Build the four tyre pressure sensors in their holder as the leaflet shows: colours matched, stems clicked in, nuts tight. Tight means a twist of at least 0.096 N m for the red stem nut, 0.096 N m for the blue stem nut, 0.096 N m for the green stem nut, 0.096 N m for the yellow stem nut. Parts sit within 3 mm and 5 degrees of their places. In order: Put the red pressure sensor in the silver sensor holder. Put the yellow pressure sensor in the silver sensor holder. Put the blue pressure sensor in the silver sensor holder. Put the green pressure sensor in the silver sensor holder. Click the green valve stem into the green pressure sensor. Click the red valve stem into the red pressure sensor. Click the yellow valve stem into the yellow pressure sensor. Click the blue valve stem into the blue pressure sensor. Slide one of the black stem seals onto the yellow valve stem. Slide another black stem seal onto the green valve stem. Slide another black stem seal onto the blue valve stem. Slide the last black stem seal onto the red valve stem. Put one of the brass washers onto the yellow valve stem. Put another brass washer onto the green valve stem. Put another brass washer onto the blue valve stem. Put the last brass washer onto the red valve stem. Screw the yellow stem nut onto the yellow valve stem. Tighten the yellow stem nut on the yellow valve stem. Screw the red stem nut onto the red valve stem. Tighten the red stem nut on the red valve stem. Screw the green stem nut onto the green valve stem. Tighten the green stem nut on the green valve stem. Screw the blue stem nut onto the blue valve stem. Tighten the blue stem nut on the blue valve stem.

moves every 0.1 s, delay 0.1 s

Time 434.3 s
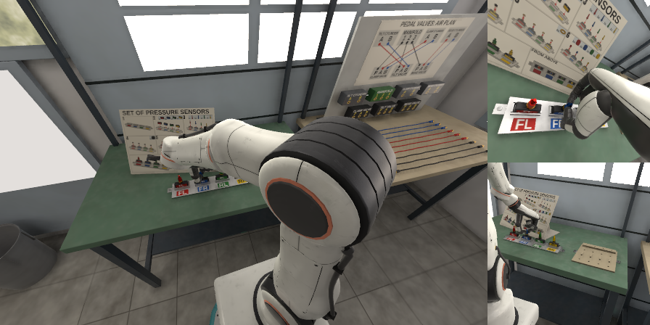C544 R457638379499600500527500596000t525551654i526581656m509564589r486561579l469560572e519528284

R500502498499541499500
R500502498499541499500
R500502498499541499500
R500502498499541499500
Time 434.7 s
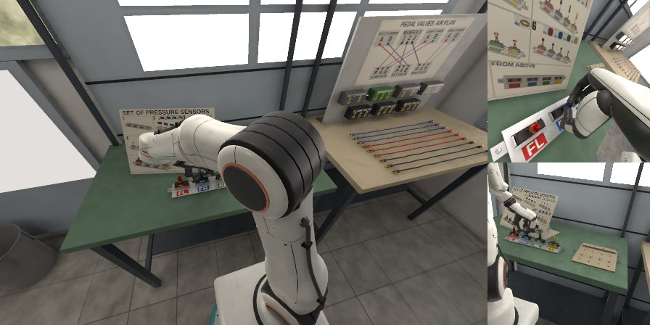C544 R457638379499600501577500563000t525551654i526581656m509564589r486561579l469560572e506533294

R500502499498542499500
R500502499498542500500
R500502499499541500500
R500502499499541500500
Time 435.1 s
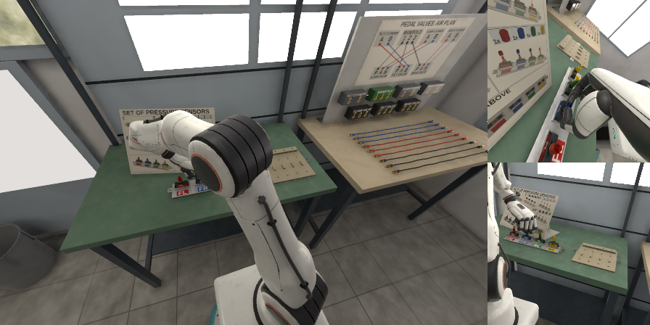C544 R456638378500600501600500505000t525551654i526581656m509564589r486561579l469560572e495541307

R500502500498542500500
R500502500498542501500
R500502500499541501500
R500502500499541501500
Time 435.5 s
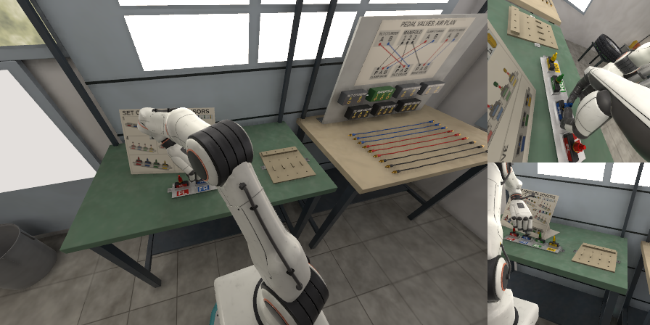C544 R455638378500600501584500446000t525551654i526581656m509564589r486561579l469560572e492550318

R500502501499542501500
R501502501499540501500
R501502501499534501500
R501501501500525501500t501507498i501493497
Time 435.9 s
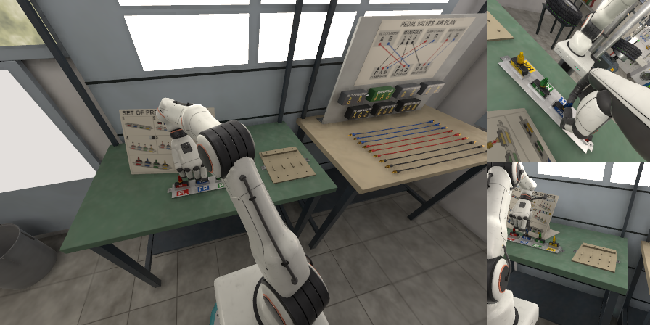C544 R455638378501600500538500408000t525551654i526581656m509564589r486561579l469560572e495553325

R502501500500514502500t500502499i500497499
R502500499t500499500i500501500
R502500499t500499500
R503500500500498501500t501498500i500502500
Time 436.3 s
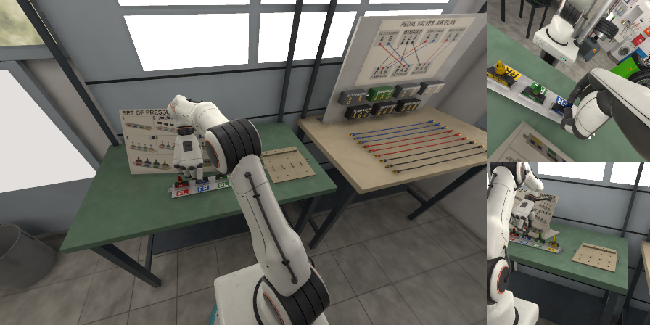C544 R455638378500600500521500402002t524550654i526581656m509564589r486561579l469560572e497552326

R503499499500488500500t501498500i500502500
R502498499500475500500t501498500i500502500
R501499498500462500500
R501499498501452500500t500499500i500502500m500499502r500499501l500499501
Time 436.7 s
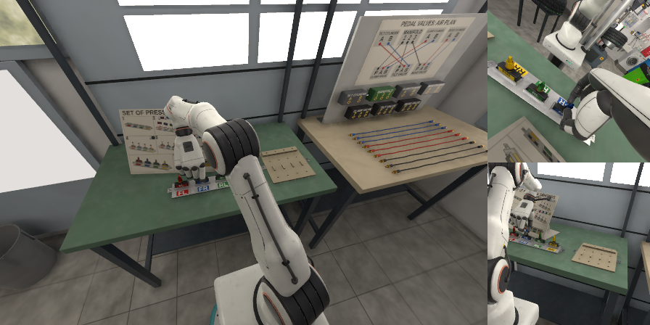C544 R455638378499600500546500411005t525547654i526584656m509564589r486561579l469560572e494552323

R501499498501448499500t499500500m500499505r500499502l500499502
R502498499501447499500m500499505r500499502
R503499500501447499500m500499504r500499502l501499502
R502498499501447499500r500499503l501500502
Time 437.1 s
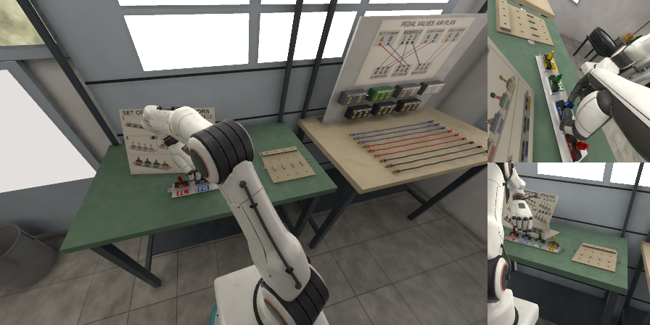C544 R456639378499600499595501470006t524547654i526586656m509563594r486560581l468559574e494544311

R502498499501447499500l501500502
R502497500501448499500m500500501r500500502l500499502
R502497501501448500500r500500501
R501497500501448501500
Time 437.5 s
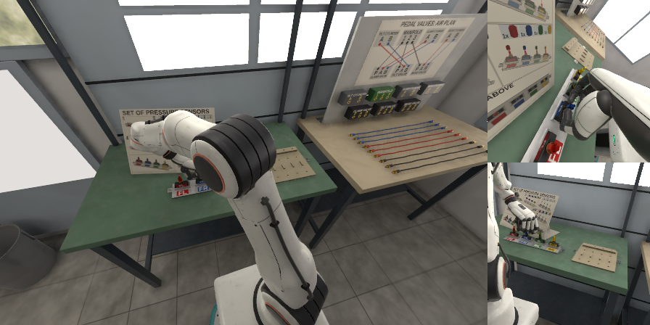C544 R457639379500600499588501547006t524547654i526586656m509562595r486559584l469558576e504534296

R501498500502448501500l501500500
R501498500502450501500
R501498500501455501500i499501500m500500502r500499502l501500501
R501497500501459502500
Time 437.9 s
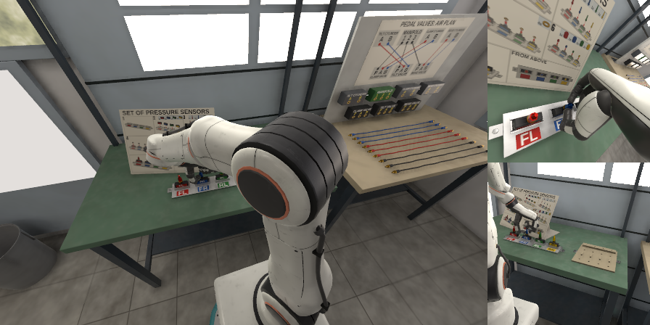C544 R457639379501600498530501595006t524547654i526586656m509562596r486559585l469557577e520528284

R501497500501464502500m500500501
R501497500502472502500l500500501
R501498501501480502500m500500503r500500502l500500502
R501498501501483502500t500500501r500500503l501498504
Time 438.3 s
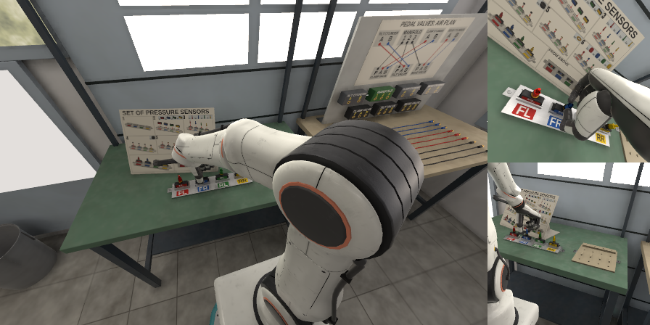C544 R457639379501600499482501598006t524547654i525587656m509562597r486558587l469557578e526527278

R501498501501484501500t500499501m500500503r500498504l501498504
R501498500500484501500m500500503r500499504l501499504
R501499501500484501500m500500503
R501499501500484501500m500500503r499500503l500500502
